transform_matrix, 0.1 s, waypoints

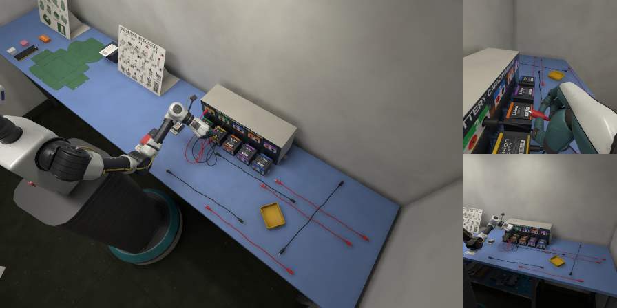R 521 -419 152, 39 -41 -82, -43 -87 23, 1, tips 17 35 106, 19 56 107, 7 45 63, -10 43 56, -22 42 51. Base. Camera -61 -851 1207, 42 24 -87, 46 -89 -3
matrix: 0.814 -0.431 0.390 0.521 -0.265 -0.872 -0.411 -0.419 0.517 0.231 -0.824 0.152; gripper: 0.001; thumb: 0.017 0.035 0.106; index: 0.019 0.056 0.107; middle: 0.007 0.045 0.063; ring: -0.010 0.043 0.056; little: -0.022 0.042 0.051
base: 0.000 0.000 0.000

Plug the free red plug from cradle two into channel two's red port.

matrix: 0.892 -0.272 0.362 0.560 -0.140 -0.925 -0.353 -0.395 0.431 0.264 -0.863 0.132; gripper: 0.000; thumb: 0.020 0.049 0.098; index: 0.021 0.041 0.098
base: 0.000 0.000 -0.001
